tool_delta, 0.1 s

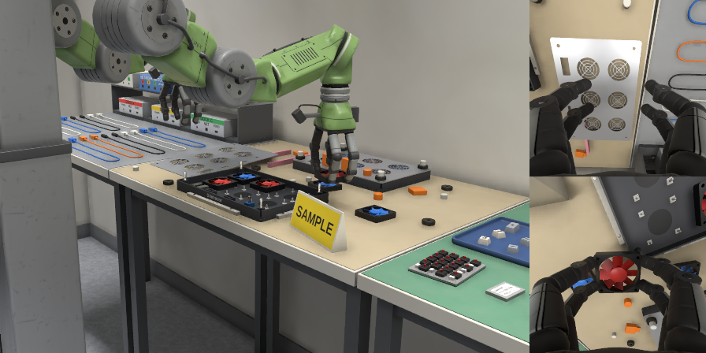R 145 304 1171, 1 100 0, -33 0 94, 53, tips 19 -34 146, 18 35 146, -18 35 146, -18 -34 146. L -224 253 1546, 0 100 0, -67 0 74, 68, tips 19 42 147, 18 -42 147, -18 -42 146, -18 42 146. Base. Camera 382, 0 26 97, 100 -1 0

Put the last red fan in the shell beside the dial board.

R562522500500501479485t500528491i500458484m500458484r500541485 L500500500500500500501i500500500m500499500r500500500 B500500500
